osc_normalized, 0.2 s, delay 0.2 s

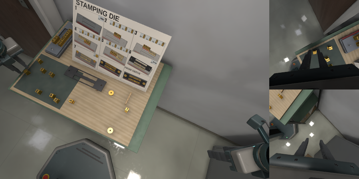R 511 -475 206, 0 1 -100, 61 -79 0, 50. L 456 404 62, 4 13 -99, 96 -27 0, 26. Base. Camera 381 -155 717, 35 7 -94, 46 -88 10

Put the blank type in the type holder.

[0.000, 0.000, 0.000, 0.000, 0.000, 0.000, 0.22, 0.000, 0.000, -0.025, 0.000, 0.000, 0.000, 0.59, 0.000, 0.000, 0.000]
